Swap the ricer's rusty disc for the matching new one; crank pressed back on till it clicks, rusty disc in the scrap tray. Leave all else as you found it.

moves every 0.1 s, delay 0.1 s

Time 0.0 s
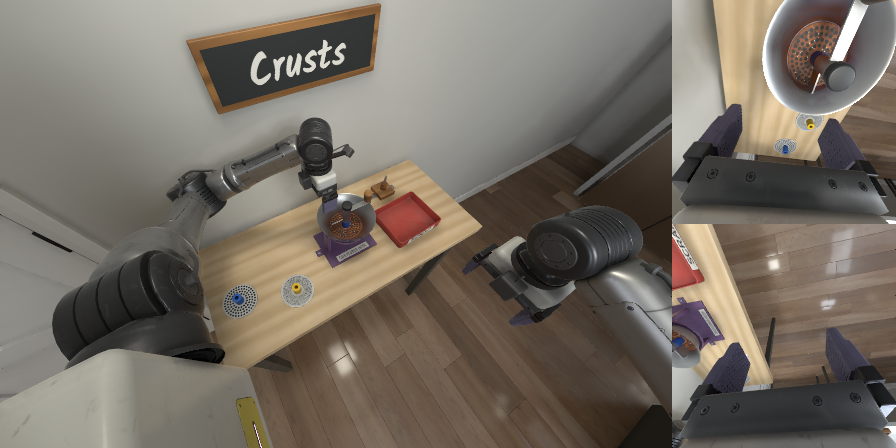C557 R572609285500600500550500414094e590573206 L490630359500600500550500414094e416615347

hold
R500498500 L500498500
R500493500e500493500 L500493500e500493500
R500486500e500485500 L500486500e500485500
R500479501e500479500 L500479501e500479500
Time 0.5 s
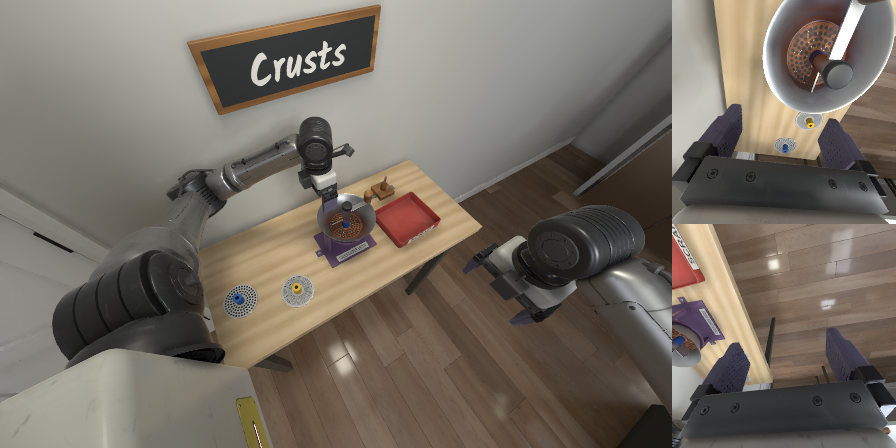C557 R572607285500600500550500414094e590573206 L490629359500600500550500414094e416615347

R500474500e500477500 L500474500e501477501
R500473500e500476500 L500474500e501476501
R500475500e500476500 L500475500e500476501
R500478500e500478500 L500478500e500478500
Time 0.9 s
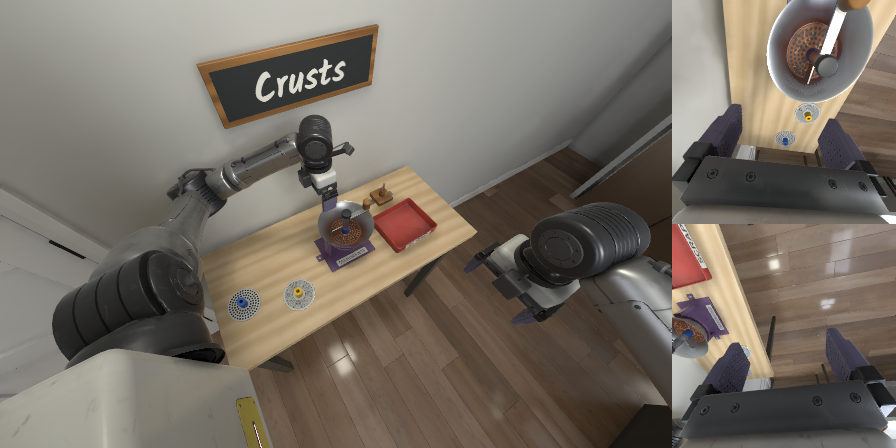C555 R571600288500600500550500413094e588566208 L489621361500600500550500413094e415608350

R500479500e500478500 L500478500e500479500
R500480500e500479500 L500480500e500479500
R500480500e500480500 L500480500e500479500
R500479500e500479500 L500479500e500479500
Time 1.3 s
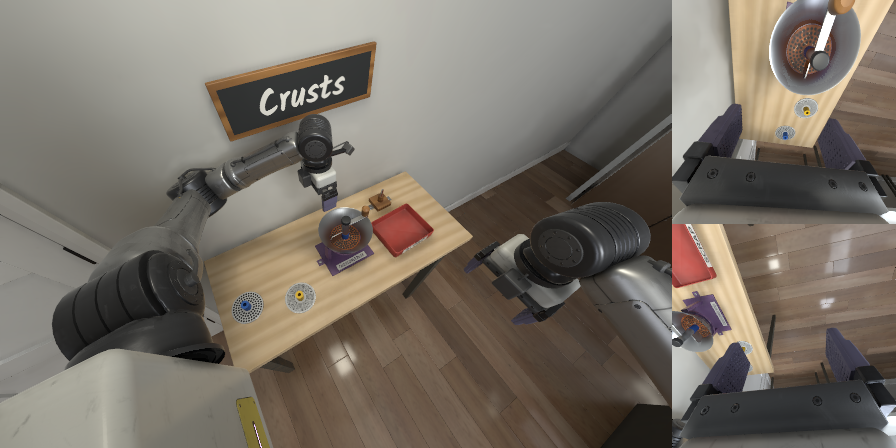C557 R566604286500600500550500413094e584570207 L485625360500600500550500413094e411613348

R500479500e500479500 L500479500e500479500
R500480500e500479500 L500480500e500480500
R500481500e500481500 L500482500e500481499
R500484500e500482500 L500484500e499481498
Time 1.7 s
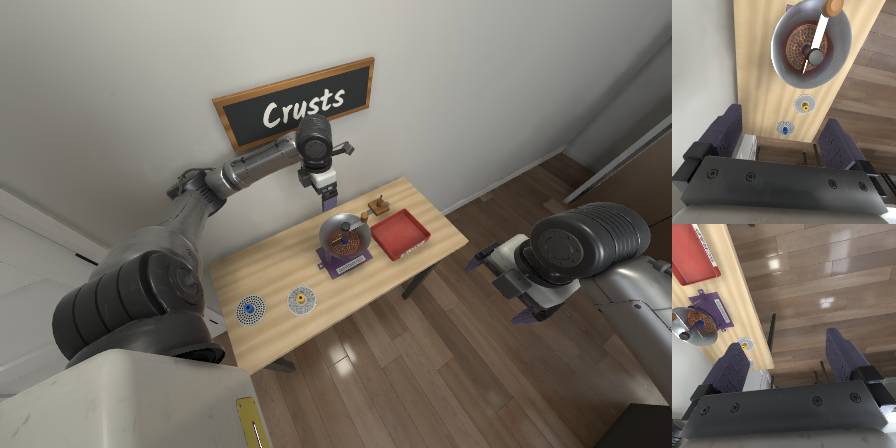C556 R572605285500600500550500414094e590571206 L490626359500600500550500414094e416613347

R500489500e500487500 L500489500e499485498
L500496500
hold
hold
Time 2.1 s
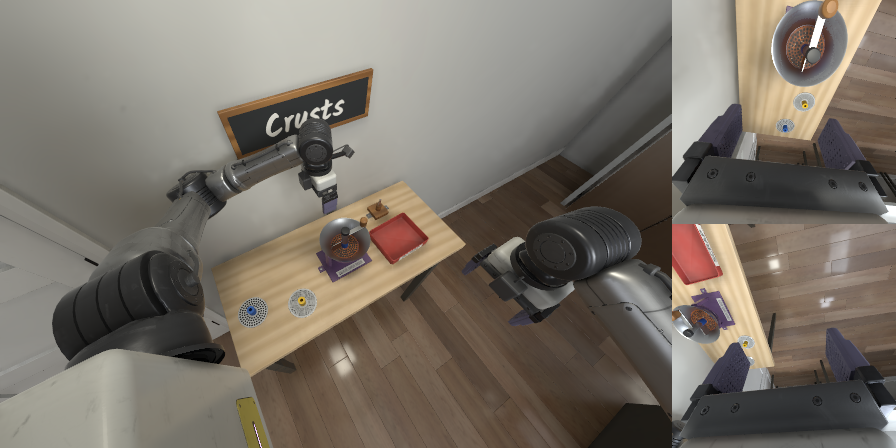C556 R572609284500600500551500414094e590573205 L490630357500600500551500414094e415615344

hold
L500499500
R500500500 L501501498500499500460
L502505496499497501460e500499501
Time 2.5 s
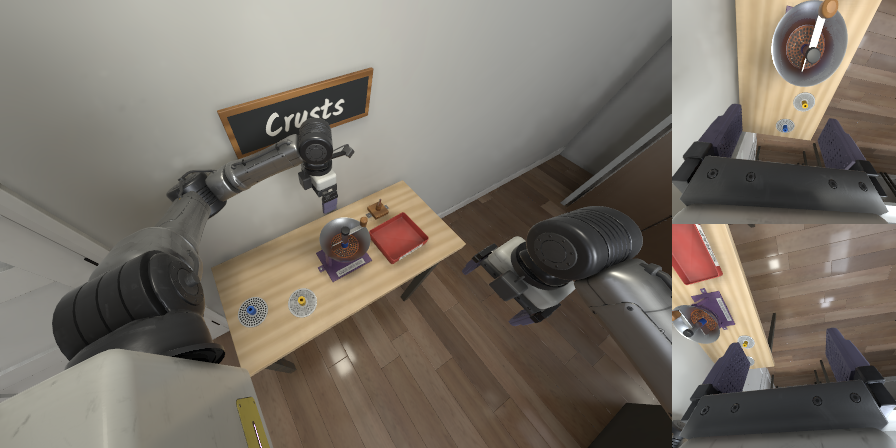C556 R572608284500600500551500414094e590572205 L490629357500600500551500414094e415615344

L505511491498495501460e500496502
L508519484496490502500e500495503
L511526477494486503460e503495504
L513532473493484504467e506496504
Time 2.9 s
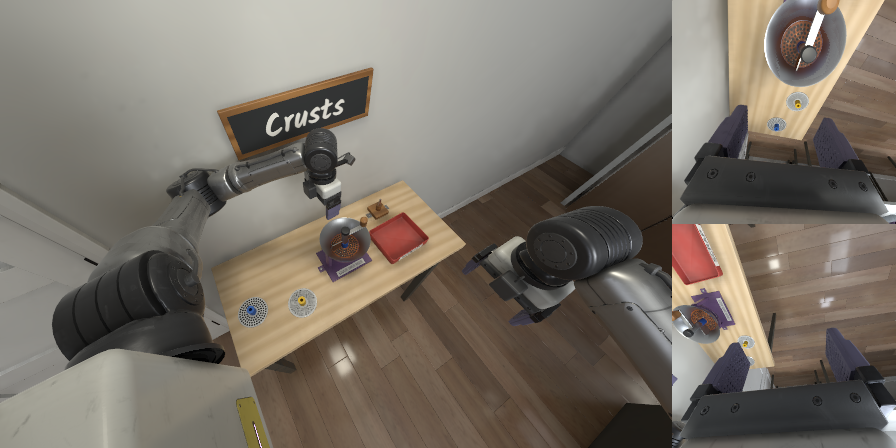C556 R572608284500600500551500414094e590572205 L492635352498600496560498420077e415614345

L514533472493483504500e508498504
L514533471493482504500e510502503
L513531473493483503500e510504501
L511525478494487503500e509507499
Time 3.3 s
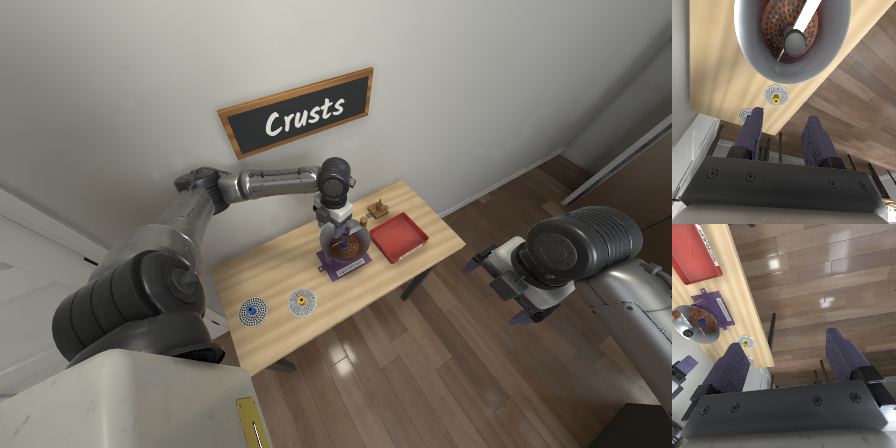C556 R572608284500600500551500414094e590572205 L498649340494599485578495437049e419613346

L508519484496490502500e507509497
L505513489497493501500
L503507493498496500500
hold
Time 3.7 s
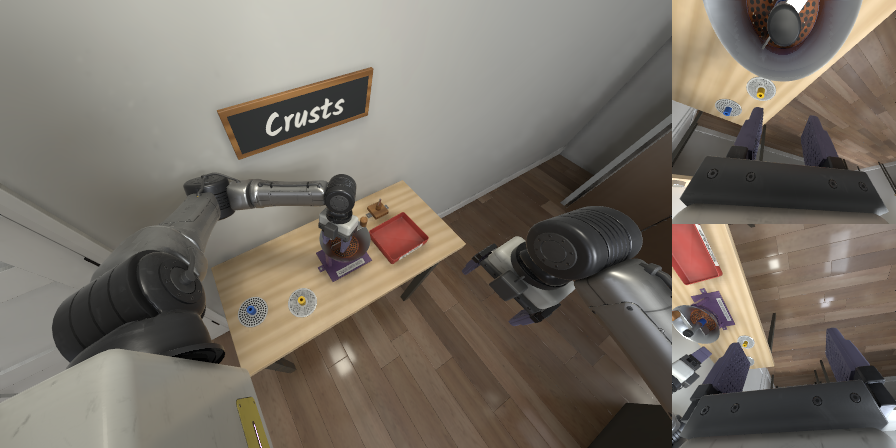C556 R572608284500600500551500414094e590572205 L501656334494597478586494449049e422616346

hold
hold
L500500500e501505497
Le502516491
Le504525484
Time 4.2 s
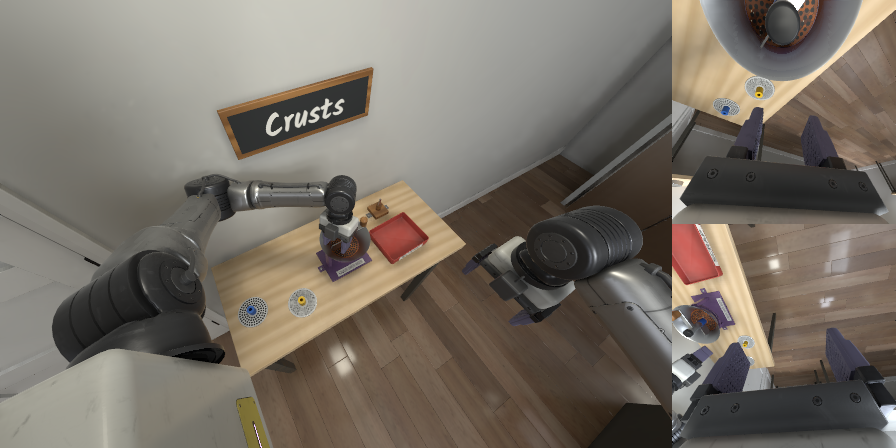C556 R572608284500600500551500414094e590572205 L501656334494597478586494449049e422618345

Le506529481
Le508530479
Le510531477
Le510525480
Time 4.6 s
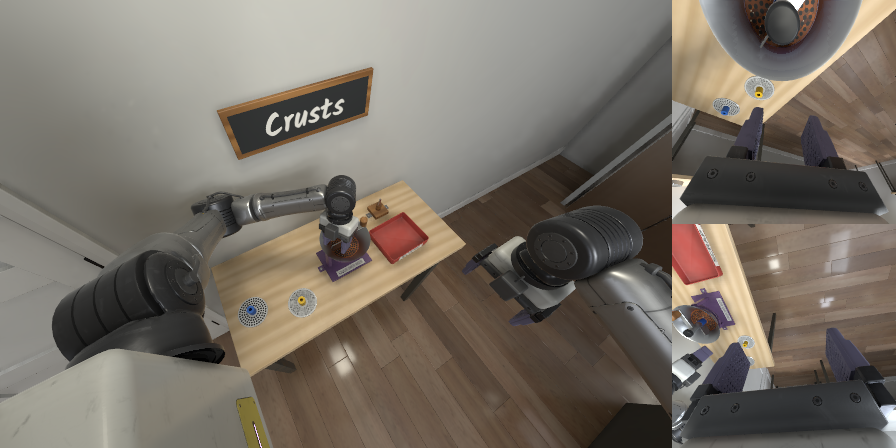C556 R572608284500600500551500414094e590572205 L501657334494597478586494449049e424629338

hold
hold
hold
hold
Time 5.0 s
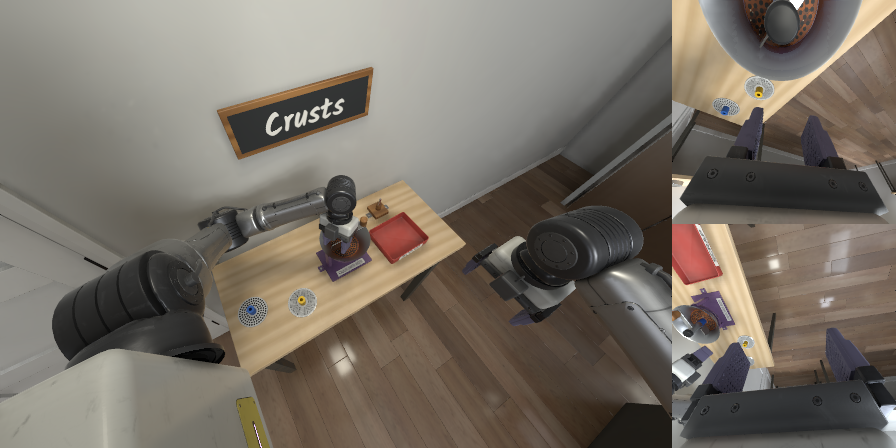C556 R572608284500600500551500414094e590572205 L501656334494597478586494449049e426635332

hold
B502500504
B507500513
B514500525
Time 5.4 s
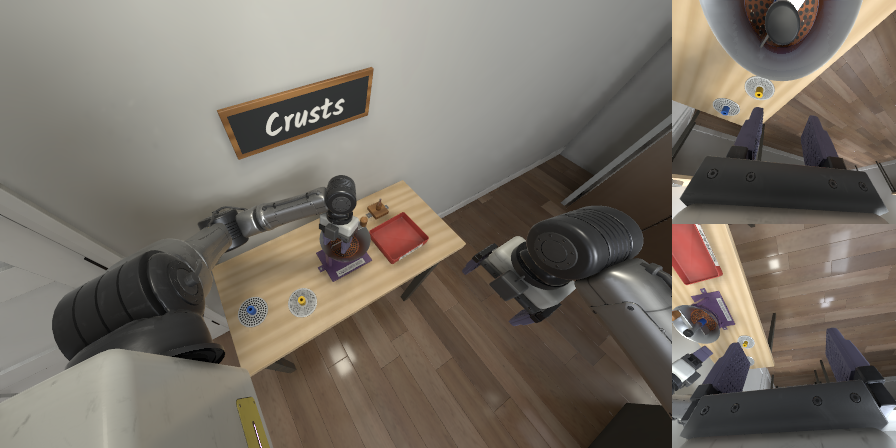C556 R572608284500600500551500414094e591572205 L501657334494597478586494449049e426635332

B521499537
B527498547
B533498557
B538496565
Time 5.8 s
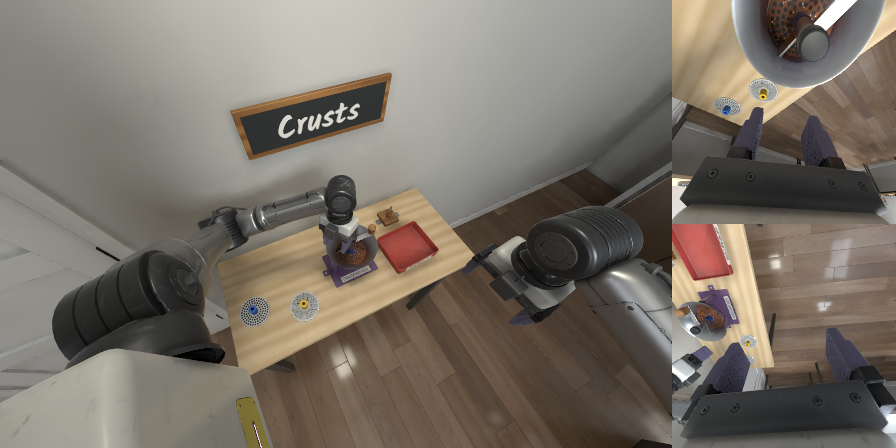C556 R572608287500600500552500415094e592572209 L501656336495597478587494451049e426635334

B542493572
B545491577
B547488580
B547485582
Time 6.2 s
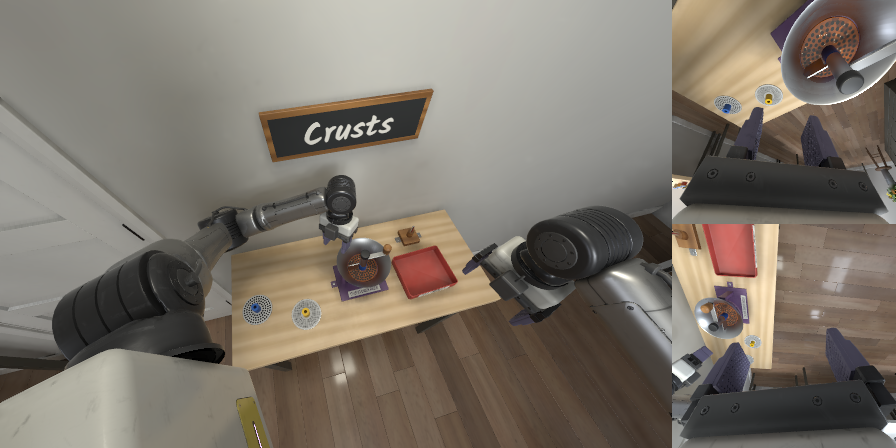C556 R569608290500600500555500416094e591572213 L496656337495597478588494453049e421635332

B546482583
B544480581
B541478578
B537477573
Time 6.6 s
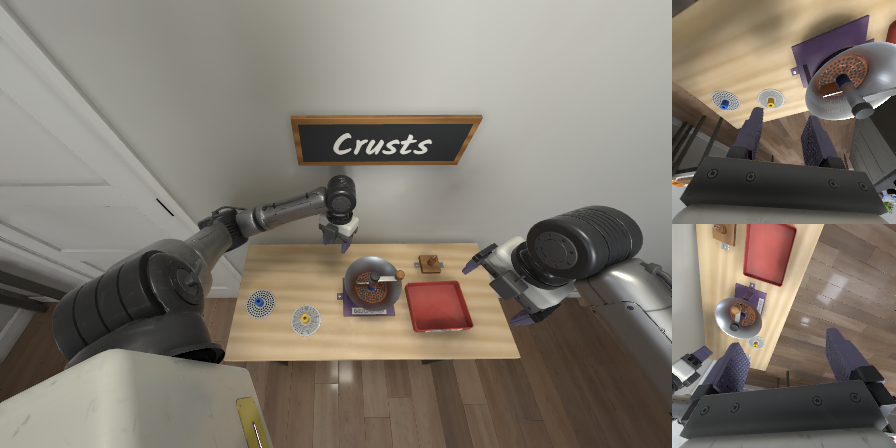C556 R568607284500600500553500415094e588572206 L496656332495597478587494451049e421634329

B532478567
B527480559
B521482550
B516485540
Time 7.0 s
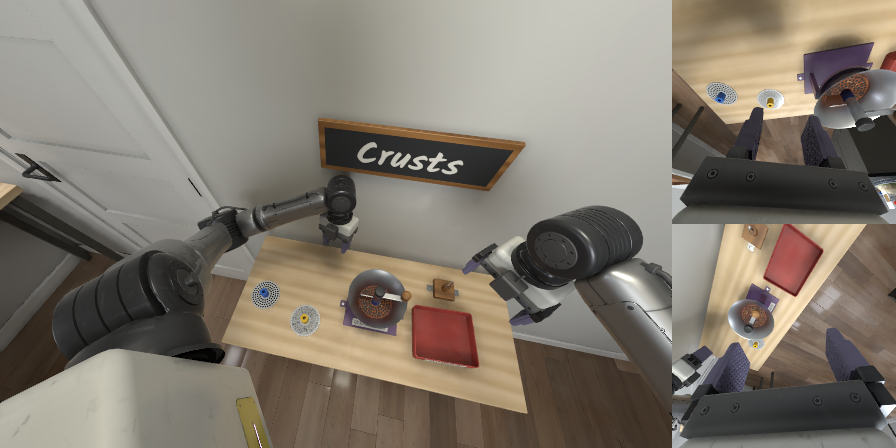C557 R570609284500600500552500415094e590573206 L499657333495597478587494451049e424636330

B511489529
B507493518
hold
hold
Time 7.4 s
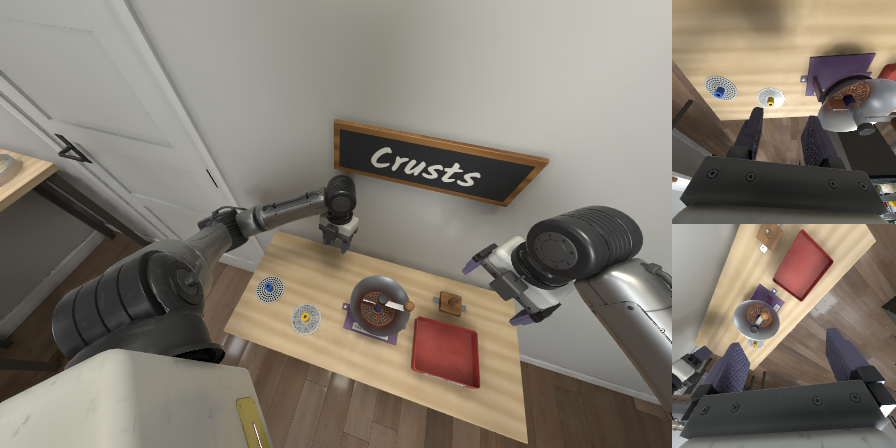C556 R570601285500600500552500414094e589566206 L499650334494597478586494450049e424628332

hold
hold
hold
R496504501500498500460
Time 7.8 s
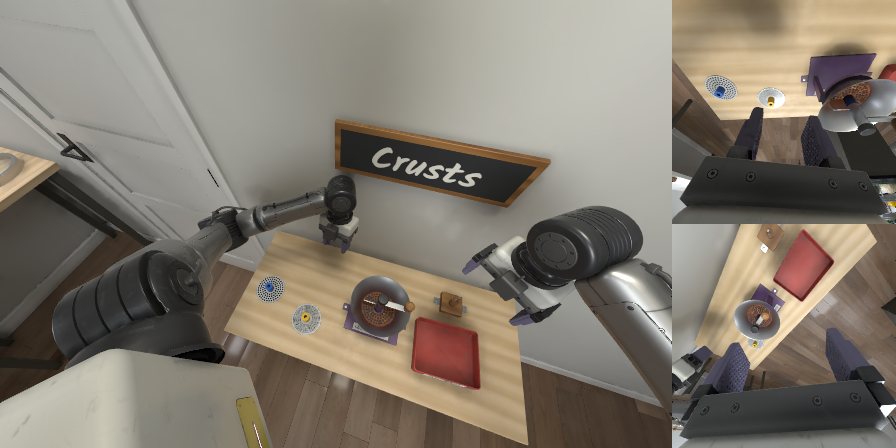C556 R570601284500600500551500414094e589566205 L499650334494597478586494449049e424628332

R491510503500496500460
R482520507500492500460
R475528509500489500500
R468536511500486500461
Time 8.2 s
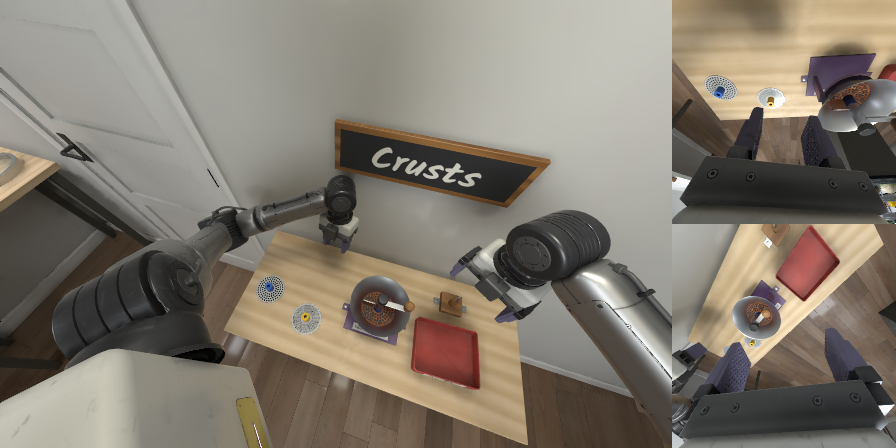C556 R565607286500600500558500418087e588568207 L499650334494597478586494449049e424628332

R464540512500485500500
R463541513500484500500
R463541514500484500500
R463541513500484500500e482520521
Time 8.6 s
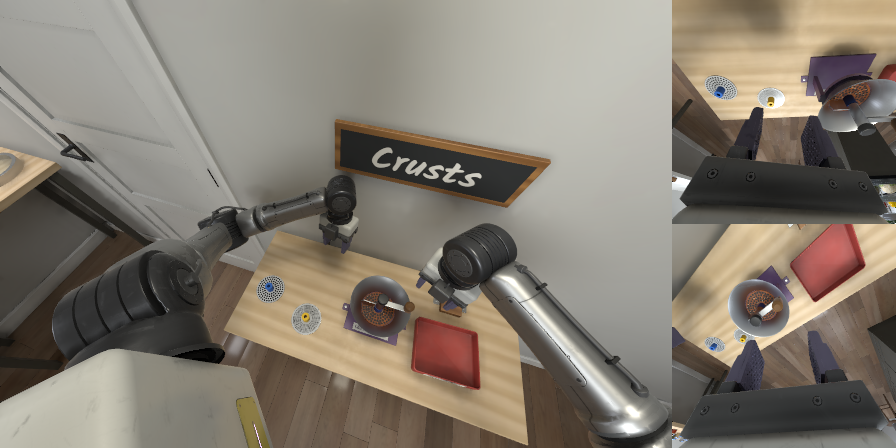C556 R551623291500600500574500433052e583577215 L499650334494597478586494449049e424628332

R463541513500484500500e480519522
R467540512501484500500e481520518
R472540510501485500500e482520515
R481536506500487500500
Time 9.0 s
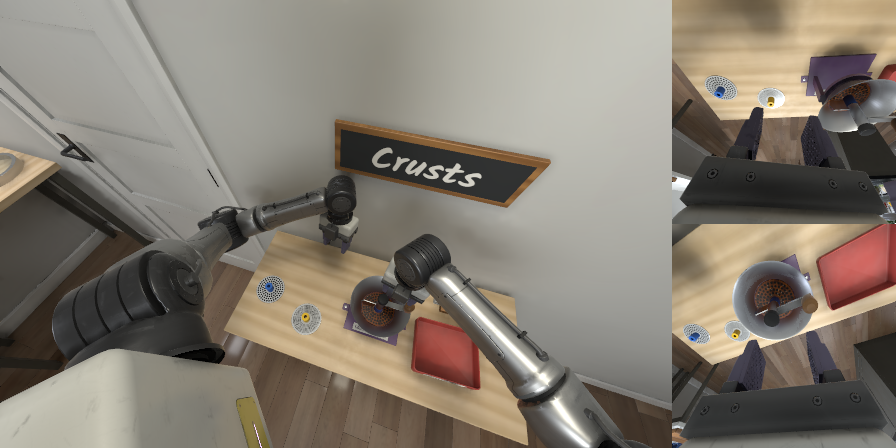C556 R536640296500600500588500452052e575586223 L499650334494597478586494449049e424628332

R489530504500490500500
R496521502500493500500
R499514500500496500500
R500506500
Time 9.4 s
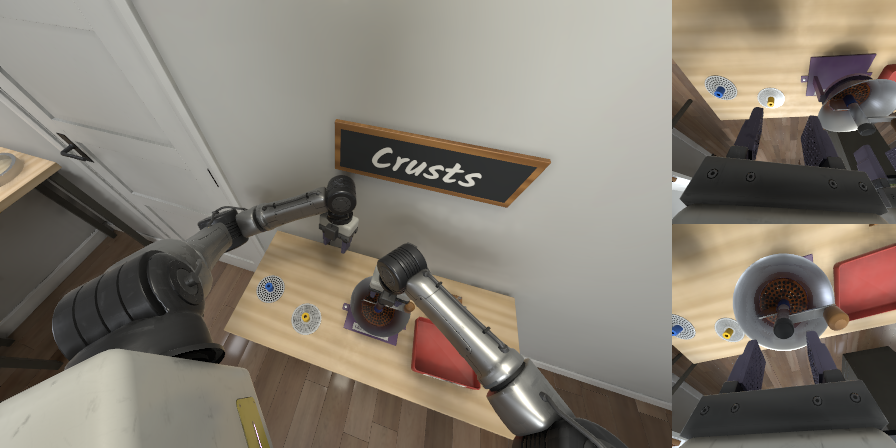C556 R532652298500600500593500464052e570592227 L499650334494597478586494449049e424628332

R500502500
hold
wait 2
R500504500
R500510500
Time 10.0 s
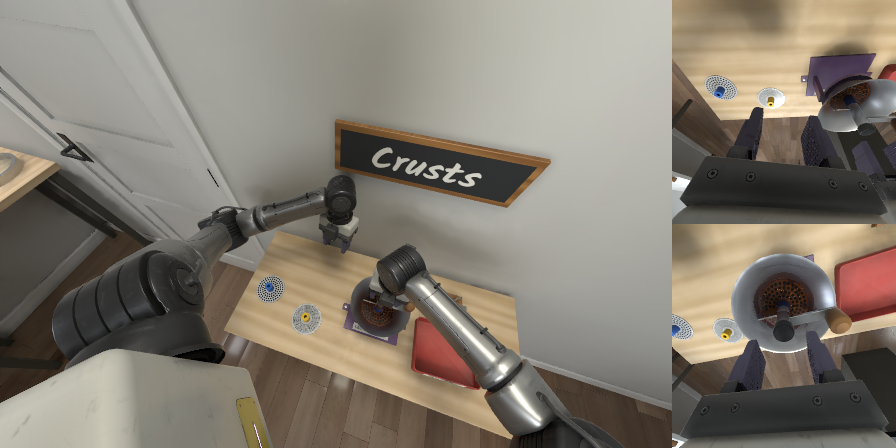C556 R532653298500600500593500464052e569593227 L499650334494597478586494449049e424628332

R500518501
R500523501
R500523501
R500520500
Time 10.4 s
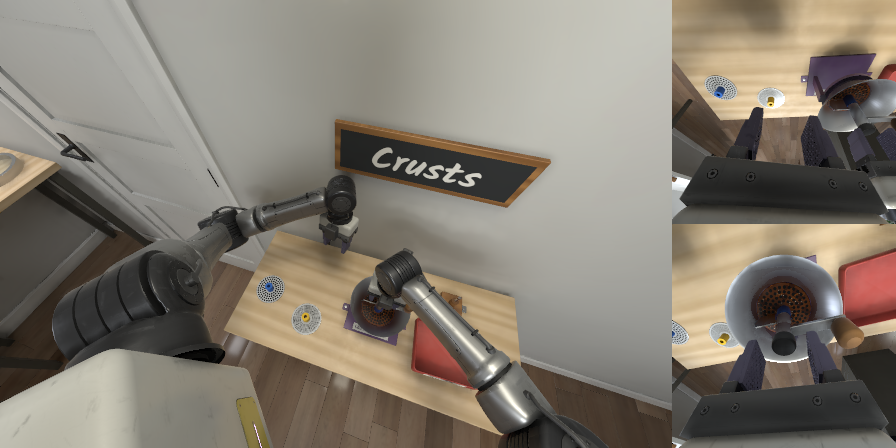C556 R532660298500600500593500464052e568597227 L499650334494597478586494449049e424628332

R500514500
R500510500
R500505500
hold
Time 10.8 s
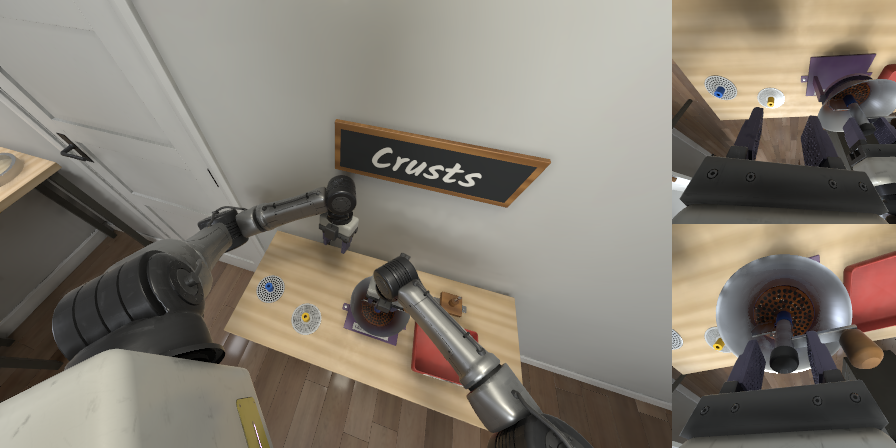C556 R532666298500600500593500464052e566600226 L499650334494597478586494449049e424628332

R500500500
R500500500500499500460
R500500500500499500460
R500500500500500500460
hold
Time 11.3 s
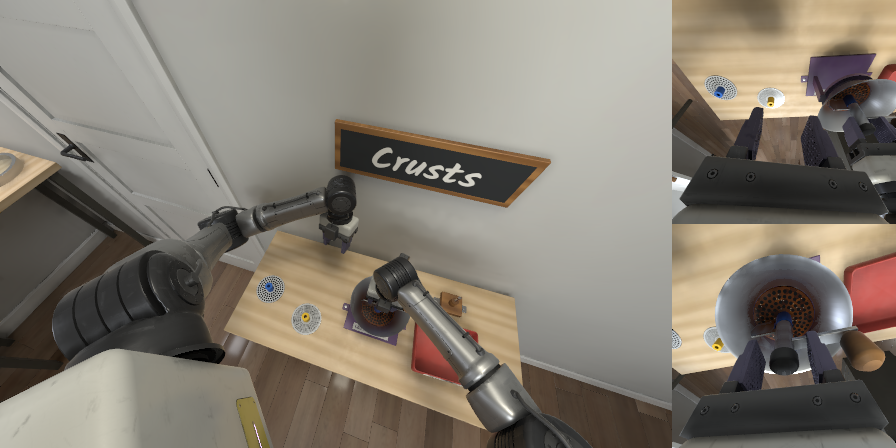C556 R532666298500600500594500465052e566601226 L499650334494597478586494449049e424628332

R500500500500500500460
R500500500500500500460
hold
hold
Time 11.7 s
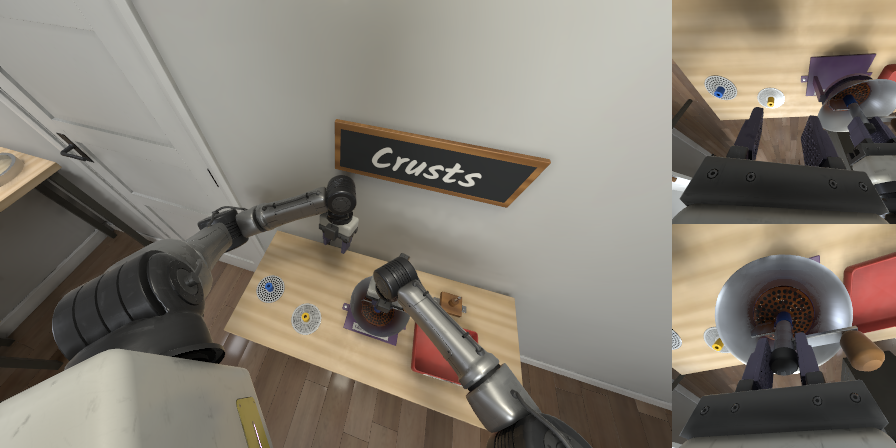C556 R532666298500600500594500465029e566601226 L499650334494597478586494449049e424628332

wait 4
R500496500
R500493500
R500489500
R500483500
R500473500e508483501
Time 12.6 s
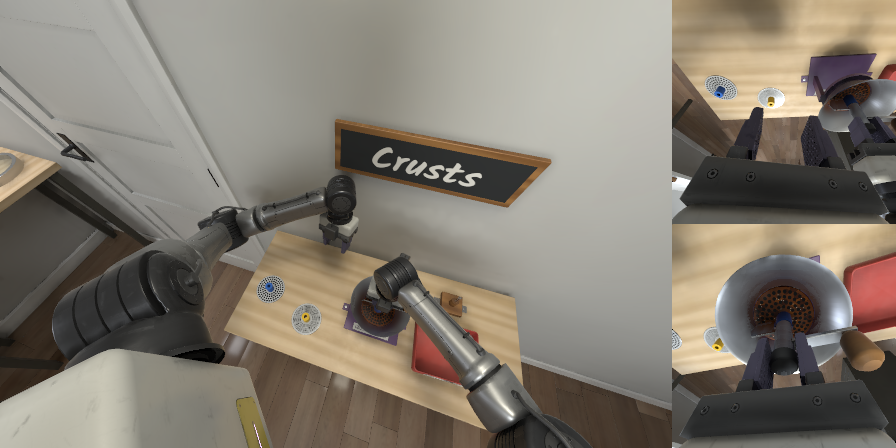C556 R532666298500600500594500465029e566600226 L499649334494597478586494449049e425628332

R501471500
R500462500
R500453500
R501453498
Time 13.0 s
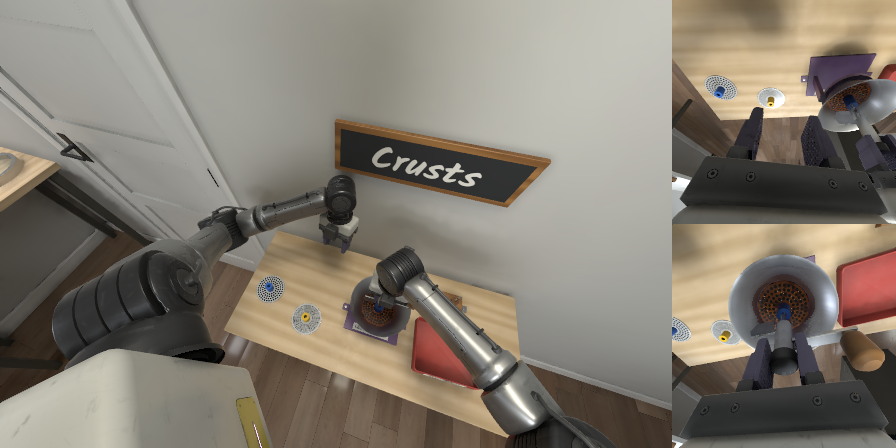C556 R532653298500600500594500465029e569593226 L499650334494597478586494449049e424628332

R502459493 L501500500
R505471480500498500500e517483486 L503501496499499500500e503499501
R508483468500496500500e522488476 L508501491499497501500e506498503
R512492456500494500500e526493465 L515503483497493502500e512497505
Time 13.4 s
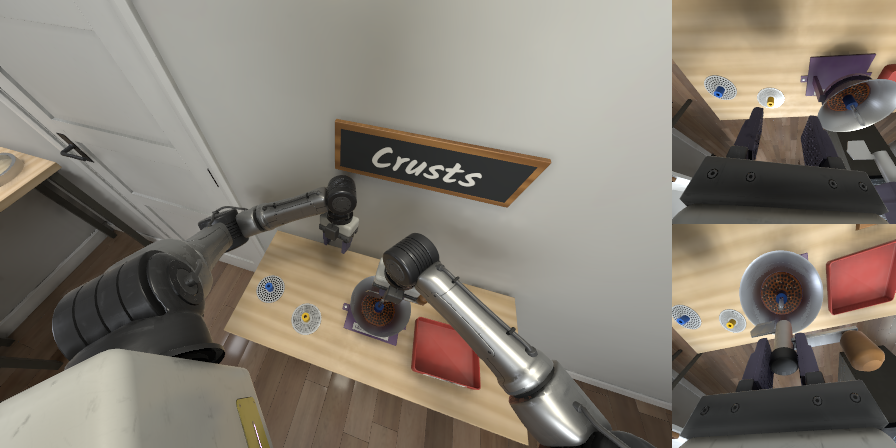C556 R532636294500600500594500466029e575585224 L500650334494597478586494450049e425628332

R513495449499493500500 L523504476496490502500e518497506
R514496446499493500500 L529506468495488503500e524497507
R514496446499494500500 L533507463494486504500e529497507
R513496449499494500500 L535507462493485504500e531497507
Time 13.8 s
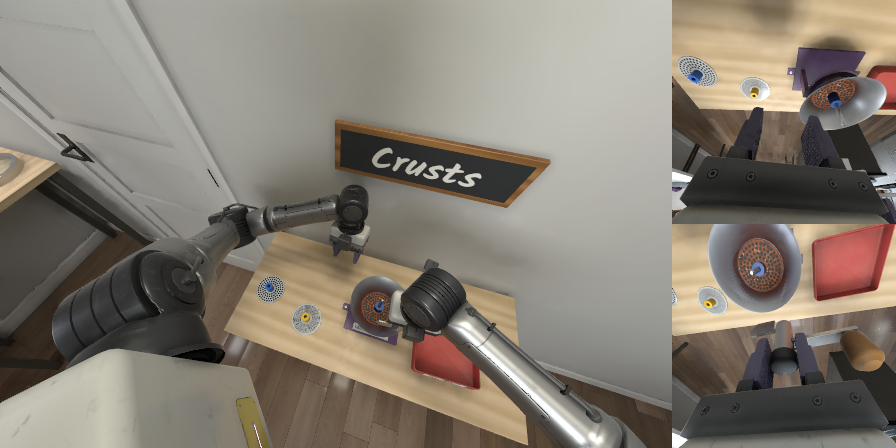C556 R538634275500600501597500474029e586583208 L508652324494596472592495462049e432627335

R512497453499494500500 L535506462493485503500e531497505
R509497461500495500500 L533506464494485503500e530497503
R507498469500496500500 L530505467494487503500e528503497
R505499479 L525505474495489502500e523508491
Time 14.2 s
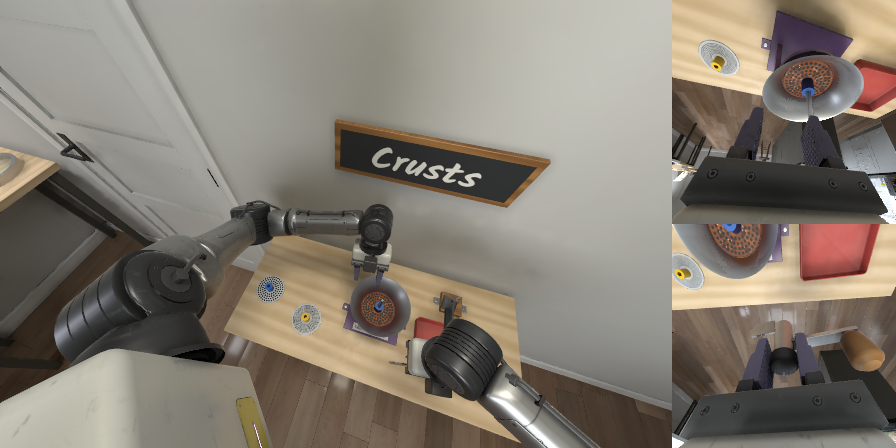C556 R543632255500600500598500482029e593581191 L522654309496593463598497482049e445626337

R504499487499499500500 L520504479496492502500
R502499494500499500500 L513502486498494501500
L508501492499496501500
L503501497
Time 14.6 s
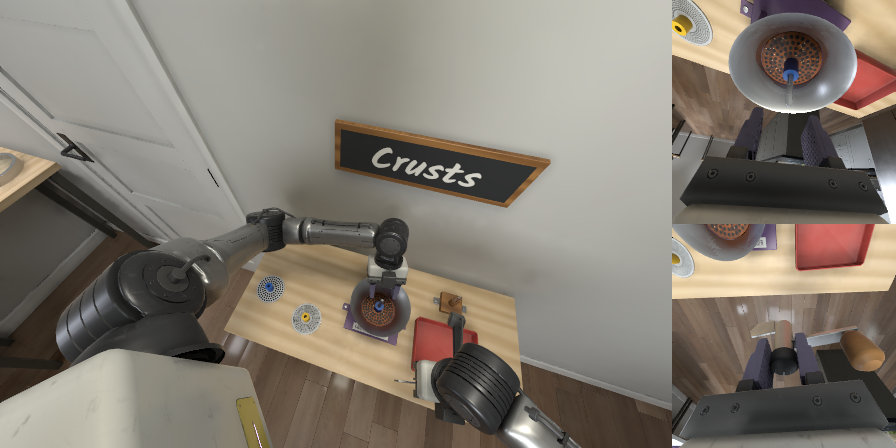C556 R544632249500600500599500485029e594580185 L531656300498590457600500495049e453629333

L501500499
hold
hold
L500500500
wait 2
L500506500
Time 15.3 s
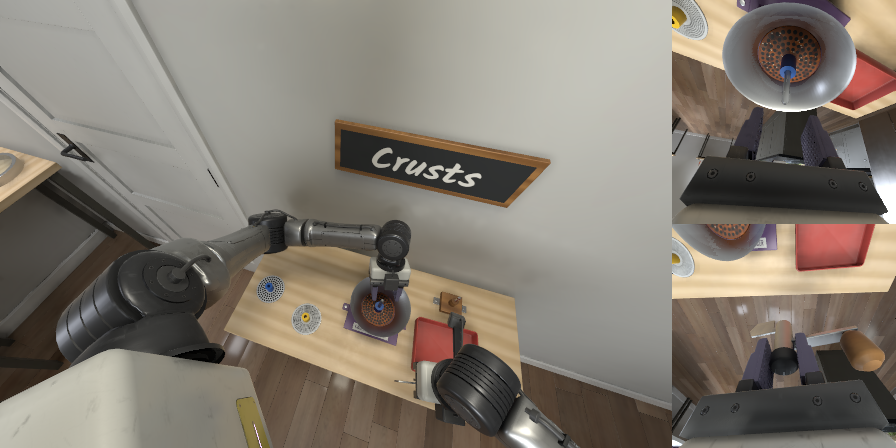C556 R544632249500600500599500485029e594581184 L532656299498590457600500497049e454630333

L500513500
L500525499
L500535499
L499540499
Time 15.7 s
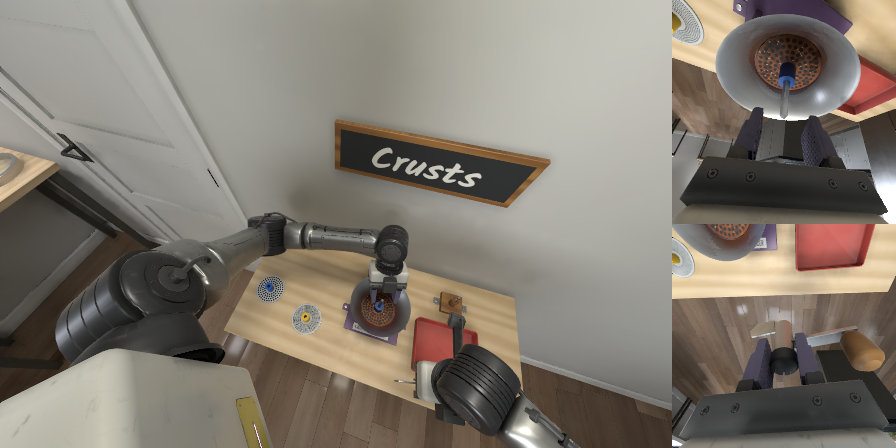C556 R544632249500600500599500485029e594581184 L532663299498590457600500497049e453631331

L500538500
L500532500
L501525500500500499500
L500518500
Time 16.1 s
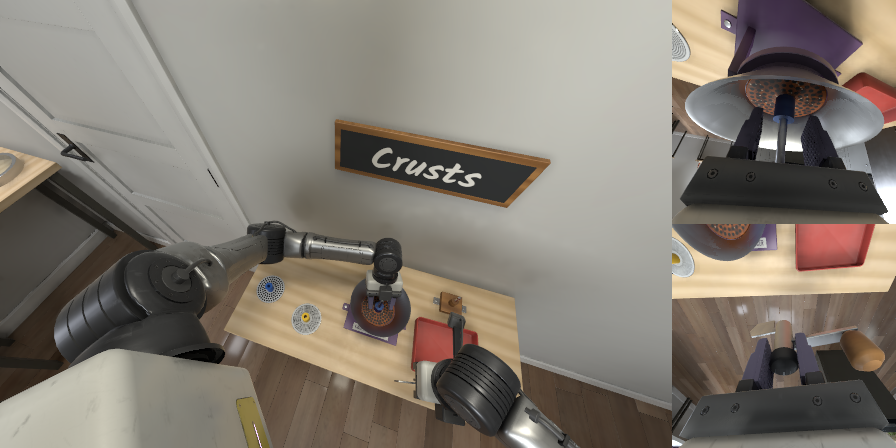C556 R544632249500600500599500485029e594581184 L532678298498590457600500497049e452635328

L500512501
L500505501
hold
L500500500
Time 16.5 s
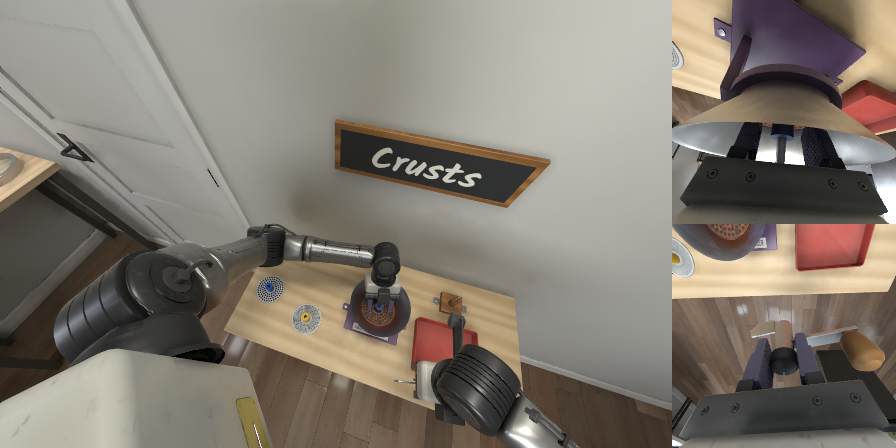C556 R544632249500600500599500485029e594581184 L532682298499590457600500497049e451636326

L500500500500500500460
L500500500500500500460
L500500500500500500460
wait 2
L500500500500500500460
hold
